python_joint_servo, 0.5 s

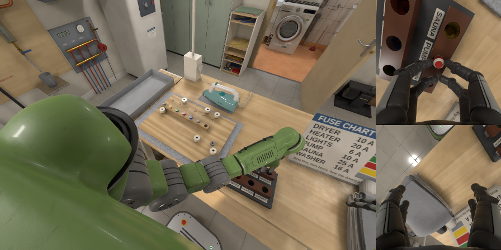R joints 29 -7 88 35 113 156 29, 468 -414 205, 0 1 -100, 58 81 1, 126, tips 18 -74 147, 18 74 147, -18 74 147, -18 -74 147. L joints -31 25 25 53 133 128 16, 537 -75 58, 1 2 -100, 86 51 2, 22, tips 18 19 147, 18 -19 147, -18 -8 143, -18 9 143. Torso joints 814. Base. Head 37 53. Camera 93 43 767, 48 37 -80, 60 -80 0
right.servo_j([0.512, -0.122, 1.537, 0.610, 1.977, 2.728, 0.512])
right.gripper.move(0.126)
right.move_thumb(0.018, -0.074, 0.147)
right.move_index(0.018, 0.074, 0.147)
right.move_middle(-0.018, 0.074, 0.147)
right.move_ring(-0.018, -0.074, 0.147)
left.servo_j([-0.547, 0.432, 0.436, 0.920, 2.326, 2.228, 0.278])
left.gripper.move(0.022)
left.move_thumb(0.018, 0.019, 0.147)
left.move_index(0.018, -0.019, 0.147)
left.move_middle(-0.018, -0.008, 0.143)
left.move_ring(-0.018, 0.009, 0.143)
torso.move(0.814)
base.move(0.000, 0.000, 0.000)
head.move(0.648, 0.920)

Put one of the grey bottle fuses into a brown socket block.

right.servo_j([0.511, -0.124, 1.539, 0.610, 1.976, 2.729, 0.512])
left.servo_j([-0.505, 0.375, 0.550, 0.943, 2.236, 2.364, 0.144])
left.gripper.move(0.049)
left.move_thumb(0.018, 0.032, 0.147)
left.move_index(0.018, -0.032, 0.147)
left.move_middle(-0.018, -0.032, 0.147)
left.move_ring(-0.018, 0.032, 0.147)
head.move(0.647, 0.920)
